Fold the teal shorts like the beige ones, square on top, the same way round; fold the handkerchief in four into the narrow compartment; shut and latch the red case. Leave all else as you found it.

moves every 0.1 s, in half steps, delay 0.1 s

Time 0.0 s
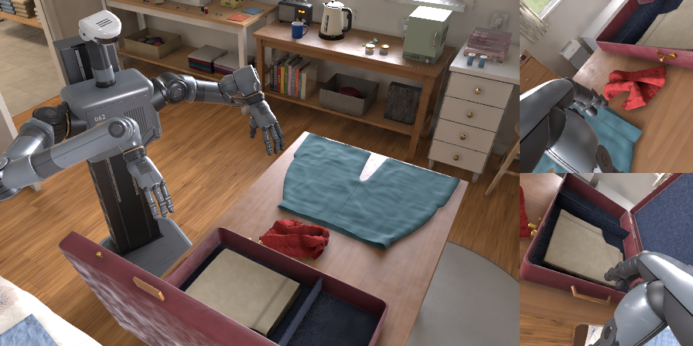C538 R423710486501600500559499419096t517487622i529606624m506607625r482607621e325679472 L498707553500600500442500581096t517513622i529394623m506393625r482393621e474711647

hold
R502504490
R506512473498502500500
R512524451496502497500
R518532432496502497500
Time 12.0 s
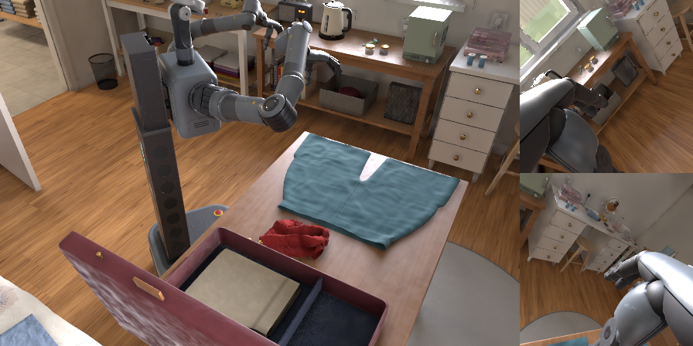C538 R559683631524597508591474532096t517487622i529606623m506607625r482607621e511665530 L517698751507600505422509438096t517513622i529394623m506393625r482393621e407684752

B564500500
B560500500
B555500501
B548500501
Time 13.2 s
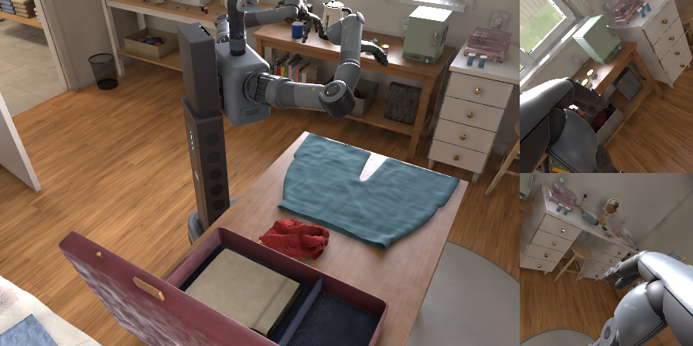C538 R602683648525597508592474531096t517487622i529606623m506607625r482607621e557665550 L561698769507600505422509438096t517513622i529394623m506393625r482393621e455684772

B500500471
R505502497 L504502499 B500500464
R501500496 L503500496 B500500457
B500500450
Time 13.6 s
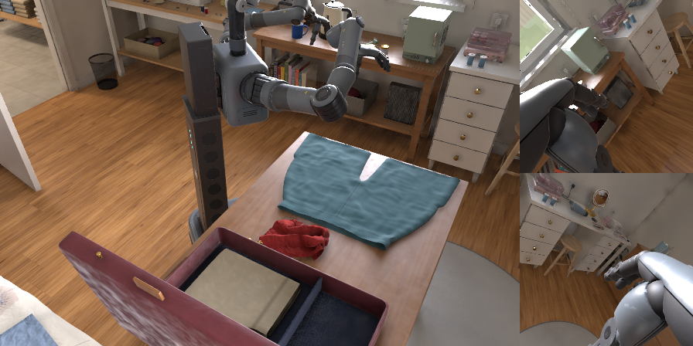C538 R602683634525597505594474521096t517487622i529606623m506607625r482607621e547665541 L574698758508600504416509447096t517513622i529394623m506393625r482393621e469684773

B500500444
B500500438
R500500498 B500500433
L500498498 B500500428
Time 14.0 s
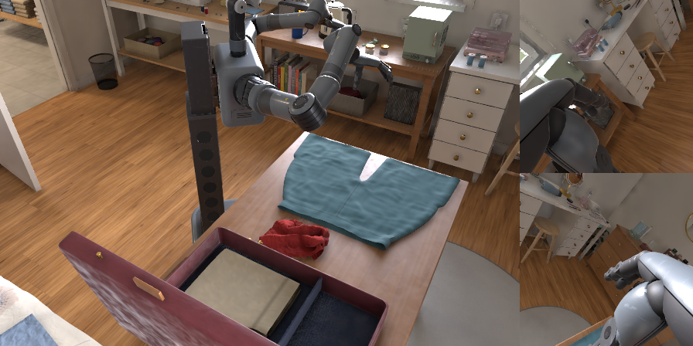C538 R598683609526597501597474504096t517487622i529606623m506607625r482607621e527665527 L594698736508600503408509463096t517513622i529394623m506393625r482393621e493684769

B500500424
B500500421
B500500418
R498500500 B500500416
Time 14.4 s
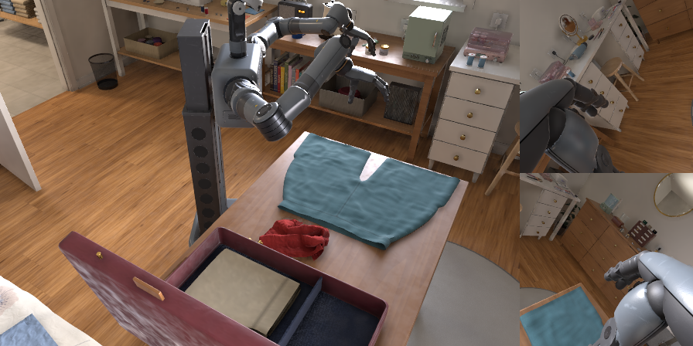C538 R587683578525597495595474481096t517487622i529606623m506607625r482607621e498665516 L613698702509600501401509486096t517513622i529394623m506393625r482393621e523685759

B500500416
L498500498500502500500 B500500417
B500500418
R500500500 L500500502 B500500419
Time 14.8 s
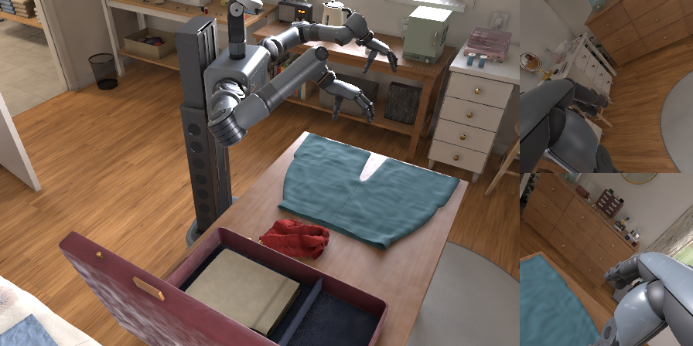C538 R567683549523597489587474458096t517487622i529606623m506607625r482607621e466665511 L623698663508600499401509511096t517513622i529394623m506393625r482393621e550685741

B500500422
B500500426
B500500431
B500500436
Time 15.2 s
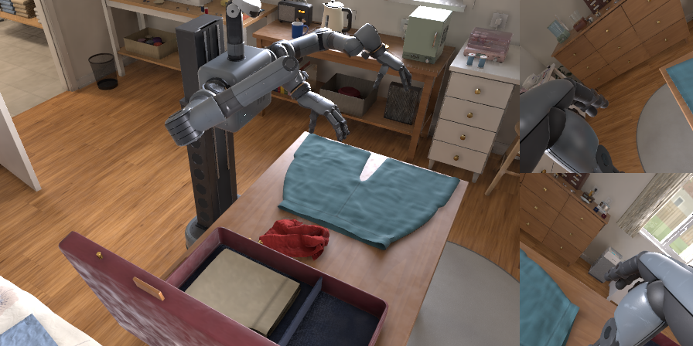C538 R544683528520597484576474440096t517487622i529606623m506607625r482607621e437665514 L624698627508600497406509533096t517513622i529394623m506393625r482393621e570685719

B500500442
R502500502 B500500448
L500500502 B500500456
B500500463
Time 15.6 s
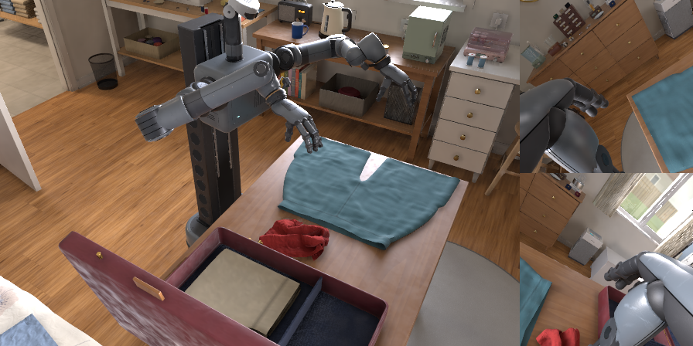C538 R525683517517597481565474428096t517487622i529606623m506607625r482607621e417665520 L620698602507600496413509548096t517513622i529394623m506393625r482393621e581684701

B500500471
R502498502 L502500502500498500500 B500500478
B500500487
R502500500 L502500502
